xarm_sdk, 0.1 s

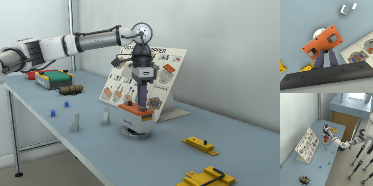R 751 96 904, 0 0 -100, 37 93 0, 17. Base. Camera 263 -594 1141, 55 80 -24, 82 -57 0
arm.set_servo_cartesian([750.9, 95.7, 903.5, 179.9, 0.0, 158.3])
arm.set_gripper_position(130)
base.move(0.0, 0.0, 0.0)

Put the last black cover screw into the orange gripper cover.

arm.set_servo_cartesian([755.3, 84.3, 921.5, 179.5, 1.5, 166.1])
